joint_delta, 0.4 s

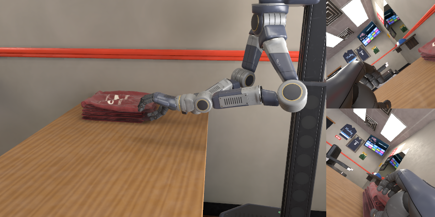R joints -36 24 -14 44 67 44 -54, 596 107 876, 81 12 -57, 57 9 82, 39, tips 15 20 124, 21 74 126, 4 74 125, -12 75 121, -27 77 109. L joints -66 -37 62 95 -141 -4 173, 513 332 932, 71 -2 -71, -71 2 -71, 39, tips 15 -20 124, 21 -74 125, 4 -74 125, -12 -75 122, -27 -76 109. Torso joints 659. Base. Camera 119 1511 1309, 26 -92 -28, -96 -27 0

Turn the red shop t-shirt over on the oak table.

R510557494422481495541501t500500500l500500500 L500500500500500500500501t500500500l500500500 B500500500
